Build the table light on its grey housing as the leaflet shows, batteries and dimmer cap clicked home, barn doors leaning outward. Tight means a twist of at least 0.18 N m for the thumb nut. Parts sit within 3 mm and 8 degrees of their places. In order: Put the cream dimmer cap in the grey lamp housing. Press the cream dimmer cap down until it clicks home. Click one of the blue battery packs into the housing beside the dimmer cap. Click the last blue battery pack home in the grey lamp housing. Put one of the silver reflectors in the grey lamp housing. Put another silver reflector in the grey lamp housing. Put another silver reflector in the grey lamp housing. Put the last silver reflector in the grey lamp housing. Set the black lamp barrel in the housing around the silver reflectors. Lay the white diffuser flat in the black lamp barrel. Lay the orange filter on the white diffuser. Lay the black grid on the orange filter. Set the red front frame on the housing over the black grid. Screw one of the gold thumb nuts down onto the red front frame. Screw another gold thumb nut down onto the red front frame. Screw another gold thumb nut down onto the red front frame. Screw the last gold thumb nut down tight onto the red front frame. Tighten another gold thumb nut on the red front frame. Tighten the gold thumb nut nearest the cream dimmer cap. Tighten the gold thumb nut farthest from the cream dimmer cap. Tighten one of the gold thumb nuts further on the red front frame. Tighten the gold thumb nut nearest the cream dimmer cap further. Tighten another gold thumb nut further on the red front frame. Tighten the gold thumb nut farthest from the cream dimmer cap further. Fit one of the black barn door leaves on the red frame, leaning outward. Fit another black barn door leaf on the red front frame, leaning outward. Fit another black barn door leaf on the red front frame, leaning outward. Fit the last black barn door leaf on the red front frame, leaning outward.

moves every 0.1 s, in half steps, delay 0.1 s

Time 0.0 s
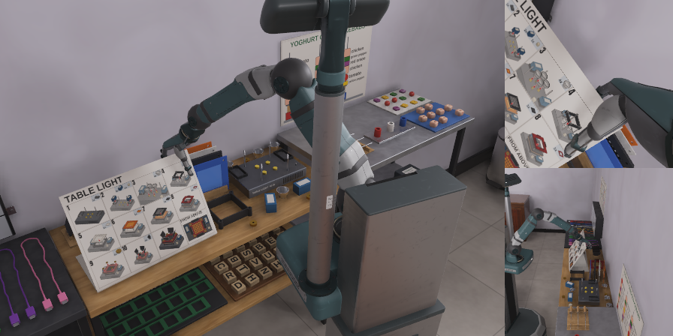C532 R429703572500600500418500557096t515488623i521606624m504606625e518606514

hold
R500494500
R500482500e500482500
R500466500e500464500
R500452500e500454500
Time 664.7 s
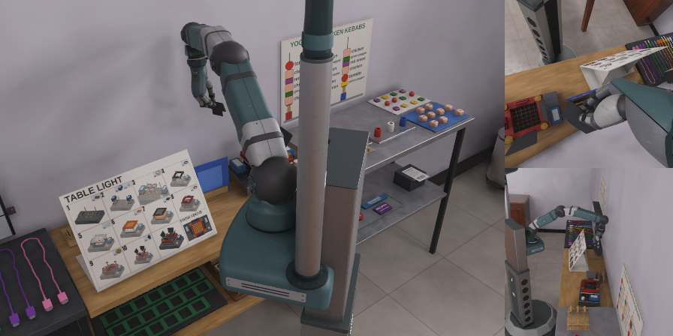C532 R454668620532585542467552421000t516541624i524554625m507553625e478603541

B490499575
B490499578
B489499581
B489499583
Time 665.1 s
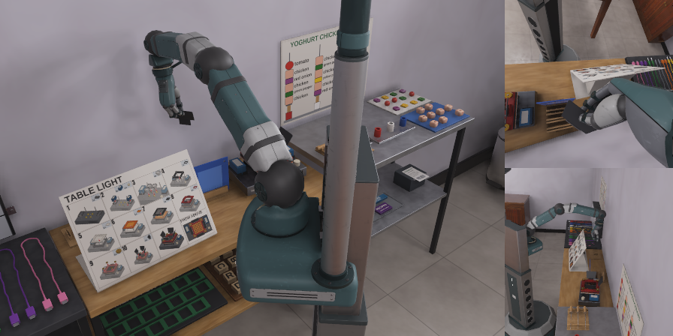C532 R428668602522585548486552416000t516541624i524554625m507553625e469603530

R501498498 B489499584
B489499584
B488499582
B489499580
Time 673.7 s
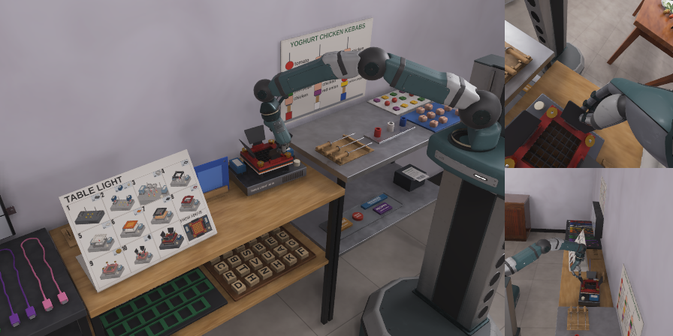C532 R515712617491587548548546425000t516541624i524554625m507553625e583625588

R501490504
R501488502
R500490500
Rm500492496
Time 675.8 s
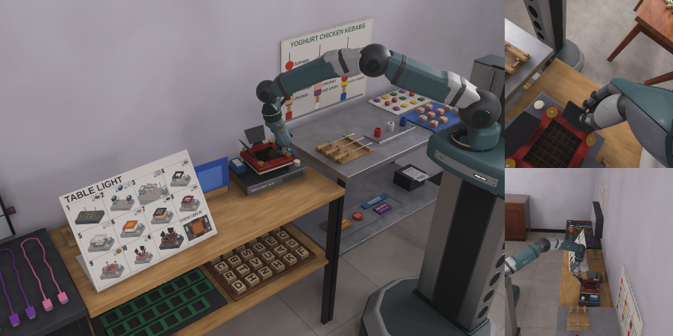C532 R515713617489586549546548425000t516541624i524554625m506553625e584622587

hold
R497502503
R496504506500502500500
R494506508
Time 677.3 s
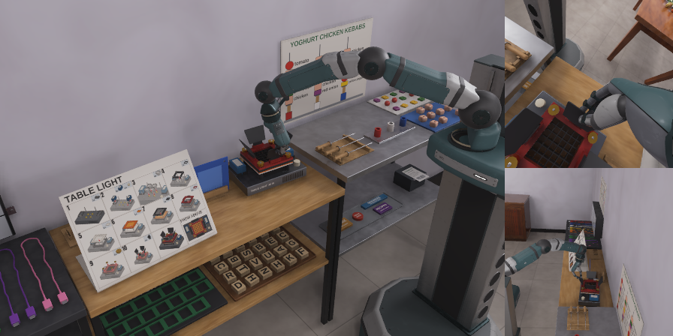C532 R514714618489586549545548425002t515538624i524556625m506555625e583625588

Rt500495500m500505500
R500500500
hold
R501494497
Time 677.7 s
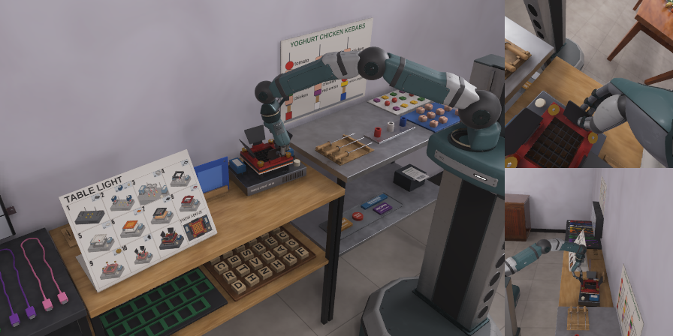C532 R514714618489586549545548425011t515534624i524560625m506560625e583625588

R502482493
R503470491500498500500
R503464491
R504472492
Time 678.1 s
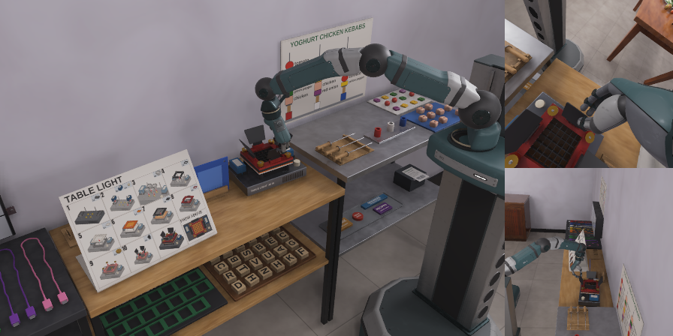C532 R515709617489586549546549425012t515533624i524560625m506560625e585621587

R503484495
R501494497
hold
hold
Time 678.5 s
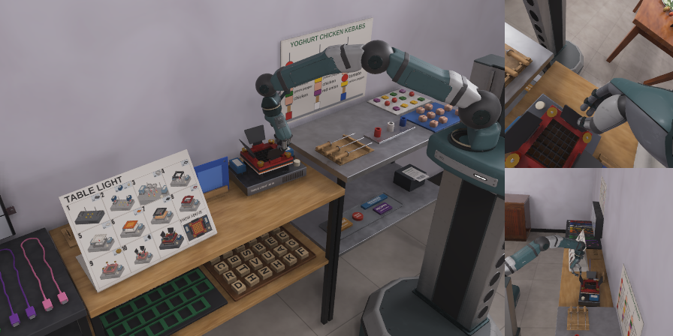C532 R515707616489586549546548426012t515533624i524560625m506560625e585620587

hold
R502488499500502500500t500488500i499512500m500512500
R510476497503506501500t500476500i499523500m500524500
R530462488506518504500t500467500i500533500m500532500
R552458479509532508500t500465498i500534499m500534500
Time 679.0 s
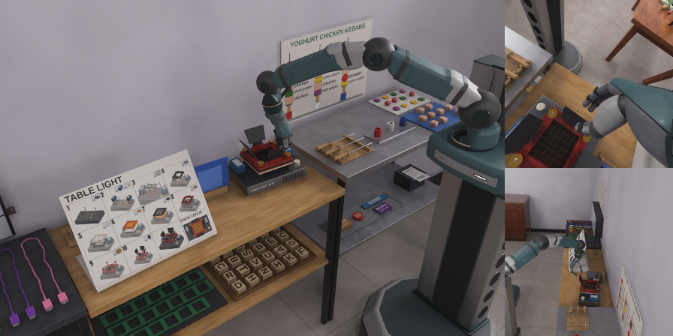C532 R516704616490586551543550424044t515517625i524577626m506577626e586617586

R573460472511548513500
R588466467511558515500m500512499
R594470465509562516500
R596472464507564515500
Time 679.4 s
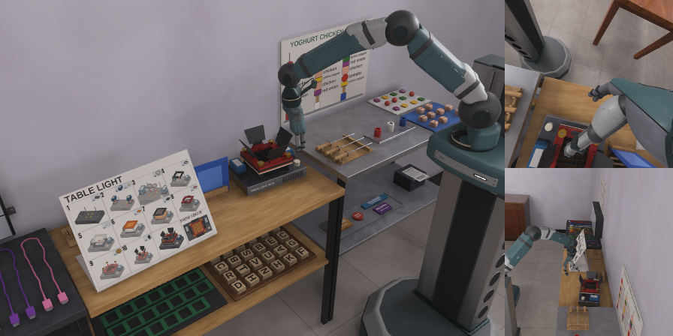C532 R532695610501581559509558419096t515488623i524606624m506606625e599597582

R591476468505562515500
R583478471502558514500
R562482478501542510500
R539488485500526506500
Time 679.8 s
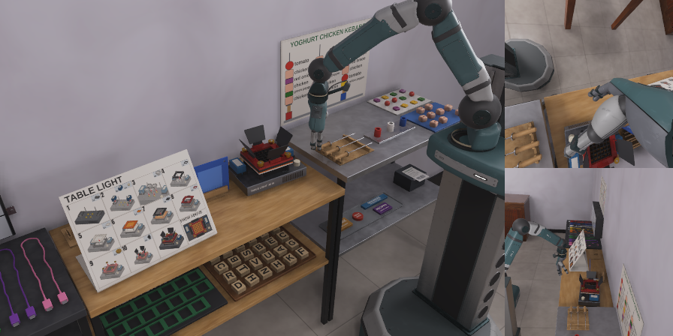C532 R551690603517580557468560426096t515488623i524606624m506606625e617582577

R517496494499514503500
hold
hold
hold
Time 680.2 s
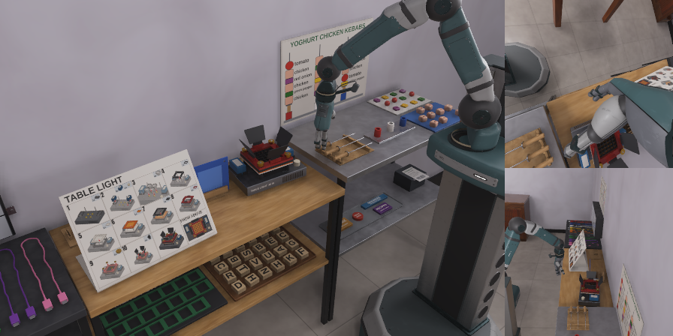C532 R555689602520580556461559429096t515488623i524606624m506606625e622579575

hold
hold
hold
R500500500500500500500
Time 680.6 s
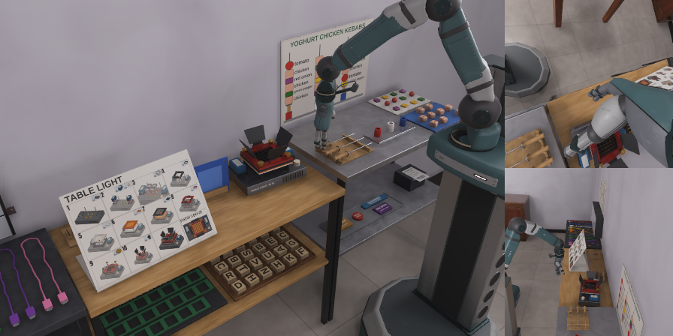C532 R555689602521580556461559429096t515488623i524606624m506606625e622579576

hold
hold
hold
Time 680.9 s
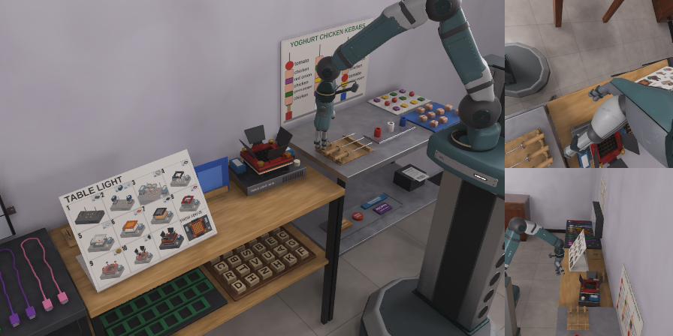C532 R555689602521580556461559429096t515488623i524606624m506606625e622579576

hold
hold
hold
hold
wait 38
done
